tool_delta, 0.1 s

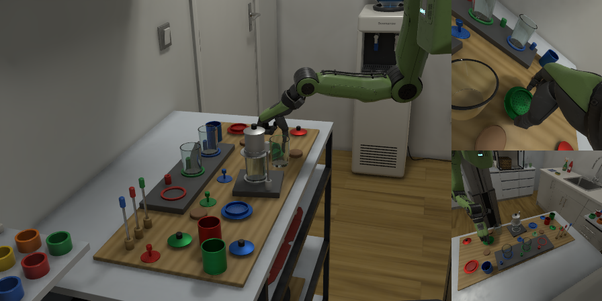R 100 672 1477, 0 100 0, -94 0 33, 43, tips 15 7 125, 15 86 125, 6 44 73, -10 40 65. Base. Camera 709, -3 42 91, 100 6 0

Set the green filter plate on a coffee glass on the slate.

R500500504500500500501t500499500i500502500m500500502r500500501
